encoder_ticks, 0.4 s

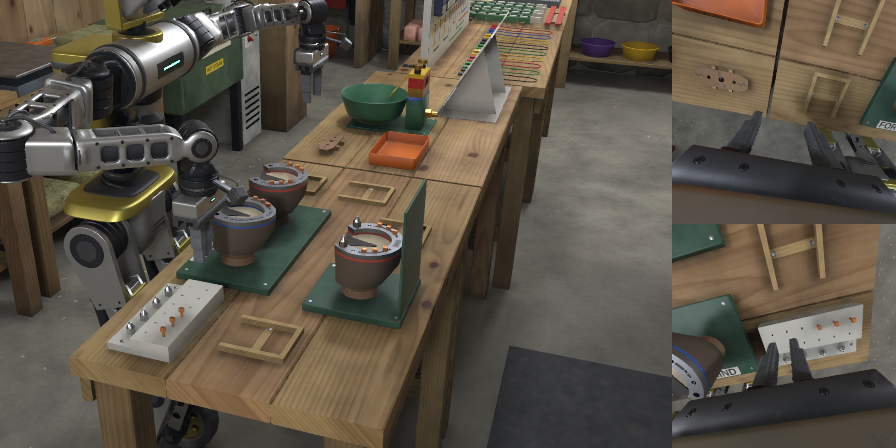R joints 82 85 -86 126 -93 87 43, 325 -346 989, 0 0 -100, -5 -100 0, 17. L joints 136 95 -123 125 -85 103 28, 300 390 1063, 0 0 -100, -7 -100 0, 60. Torso joints 467. Base. Camera 864 -1457 1653, -23 87 -44, 96 27 2
2978,3018,1066,3476,991,3035,2537,17,3594,3130,654,3472,1076,3219,2363,60,467,0,0,2048

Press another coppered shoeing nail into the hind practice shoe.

2907,3101,1024,3412,947,2927,2397,17,3593,3130,654,3472,1075,3219,2363,60,467,0,0,2048
